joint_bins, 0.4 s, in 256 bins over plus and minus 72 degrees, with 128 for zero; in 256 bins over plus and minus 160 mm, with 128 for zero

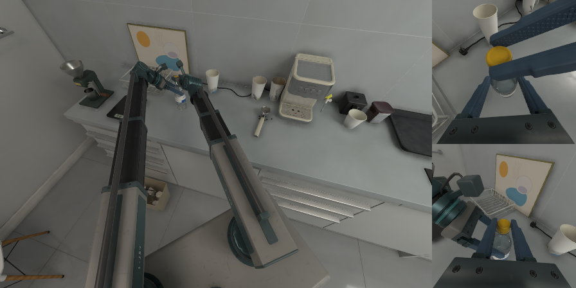R joints 8 112 106 26 -24 152, 885 -249 220, 93 4 -36, 4 -100 0, 30. L joints -17 229 237 42 -76 104, 890 -246 134, 4 -69 -72, -100 -5 0, 61. Torso joints 728. Camera 28 -36 760, 53 -28 -80, -47 -88 0

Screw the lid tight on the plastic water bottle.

128 128 128 127 128 129 142 128 128 128 128 128 128 171 128
